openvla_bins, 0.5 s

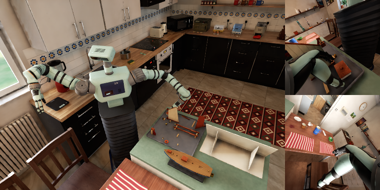R -610 73 1043, 7 81 58, 28 54 -79, 81, tips 13 -10 103, 18 89 104, 3 90 105. L 287 142 1639, -22 60 77, 68 -47 56, 67, tips 13 0 104, 20 -79 105, 5 -79 105. Base. Camera 1164, -7 -81 -58

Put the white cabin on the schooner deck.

128 128 128 128 128 128 255 128 128 128 128 128 128 128 128 128 125 131 129 127 127 129 211 128 128 128 128 128 128 128 128 128 128 128 128
